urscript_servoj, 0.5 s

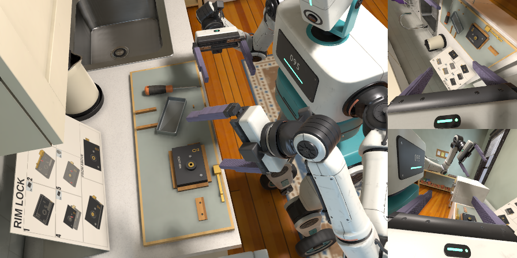R joints 0 23 24 141 -66 85 -40, 289 -104 1152, 13 99 -7, 99 -12 11, 128. L joints 73 53 -21 120 -84 91 -83, 444 160 1263, 52 -61 -59, -29 53 -80, 128. Torso joints 392. Base. Camera 565 574 1932, -12 -56 -82, -94 34 -9
servoj([0.0078, 0.4002, 0.4114, 2.4601, -1.1546, 1.4853, -0.7058]) # right
rq_move(0) # right
servoj([1.2660, 0.9166, -0.3620, 2.1007, -1.4708, 1.5859, -1.4430]) # left
rq_move(0) # left
set_torso([0.392])
set_base([0.000, 0.000, 0.0000])

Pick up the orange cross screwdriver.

servoj([0.0114, 0.4021, 0.4118, 2.4614, -1.1534, 1.4843, -0.7014]) # right
servoj([1.6213, 0.9393, -0.7862, 1.9794, -1.2562, 1.6110, -2.0088]) # left
